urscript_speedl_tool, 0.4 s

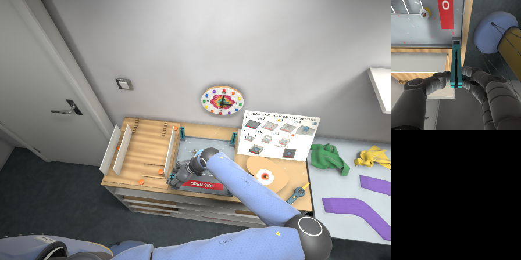R -123 1144 420, -55 83 7, -17 -3 -99, 17, tips 0 -20 176, 15 20 178, -15 21 178. Base. Camera 1312, 0 85 53, 100 0 0

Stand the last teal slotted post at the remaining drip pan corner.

speedl(in_tool([0.014, 0.001, 0.015, 0.00, 0.00, 0.00]), a=5)
rq_move(251)
set_thumb([0.000, 0.000, 0.000])
set_index([0.000, 0.000, 0.000])
set_middle([0.000, 0.000, 0.000])
set_base([0.000, 0.000, 0.000])
